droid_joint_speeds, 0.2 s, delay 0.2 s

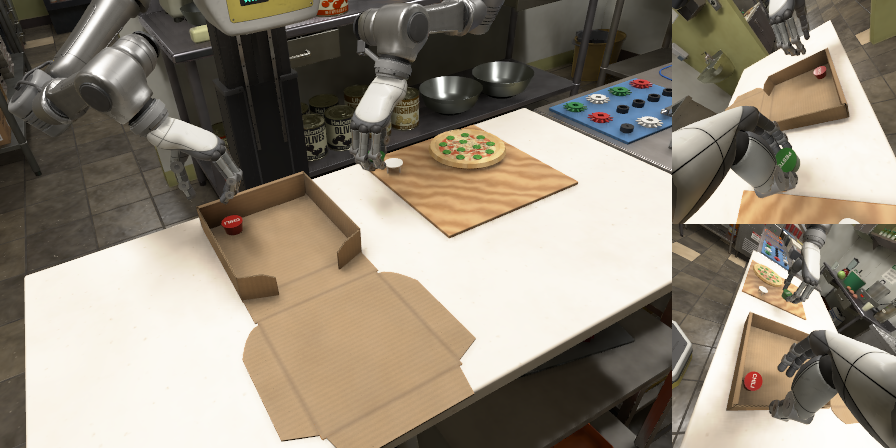R joints 19 53 -10 118 77 -84 -25, 546 -325 115, -2 -5 -100, 43 90 -6, 45, tips 14 20 134, 25 81 136, 7 82 136, -11 82 131. L joints 57 33 -61 108 58 -69 16, 596 -15 104, -5 11 -99, -45 89 12, 31, tips 15 -26 134, 25 -73 135, 6 -74 135, -11 -67 131. Torso joints 800. Base. Camera 1325 -444 579, -73 34 -60, 47 88 -8

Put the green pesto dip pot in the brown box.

[-0.08, -0.06, 0.17, -0.01, -0.09, 0.02, 0.13, 0.56, 0.000, 0.000, 0.000, 0.000, 0.000, 0.000, 0.000, 0.000, 0.000, 0.000, 0.000, 0.000, 0.20, -0.49, -0.17, -0.22, 0.05, -0.02, -0.12, 0.84, 0.000, 0.000, 0.000, 0.000, 0.000, 0.000, 0.000, 0.000, 0.000, 0.000, 0.000, 0.000, 0.008, 0.000, 0.000, 0.00]
